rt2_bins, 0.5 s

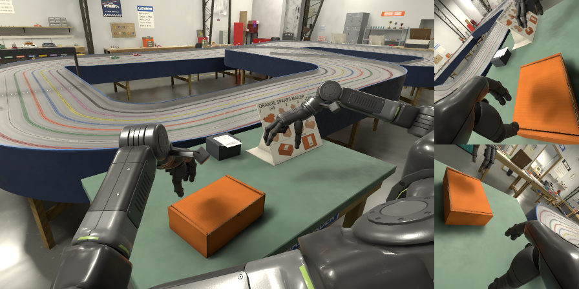R 523 -222 167, 10 14 -99, 54 83 17, 92, tips 15 -7 124, 24 100 126, 6 100 125, -10 40 66, -21 39 60. L 505 179 165, 11 -14 -98, -60 78 -18, 40, tips 15 -19 125, 23 -75 125, 6 -75 126, -10 -40 66, -21 -39 60. Base. Camera 11 457 534, 72 -55 -42, -61 -80 1

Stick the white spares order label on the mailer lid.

0 128 126 127 128 128 128 11 128 128 128 128 128 128 128 128 128 128 128 128 128 128 128 128 126 128 128 128 128 147 128 128 128 128 128 128 128 128 128 128 128 128 128 128 128 128 128 128
